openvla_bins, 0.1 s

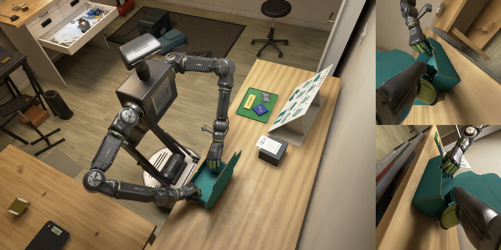R 50 363 1292, 59 63 50, 61 -76 23, 2, tips 10 30 123, 24 46 124, 7 49 126, -10 43 55, -22 41 50. L 153 217 1395, 30 78 55, 58 -61 54, 34, tips 15 -24 123, 21 -74 125, 4 -72 124, -12 -72 122, -28 -74 110. Base. Camera 2138, -11 -60 -79

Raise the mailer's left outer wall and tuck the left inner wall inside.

128 128 128 128 128 128 0 128 128 128 128 128 128 128 128 128 128 128 128 128 128 128 129 127 129 128 128 128 41 128 126 128 128 129 128 128 129 128 128 130 128 128 129 128 128 128 128
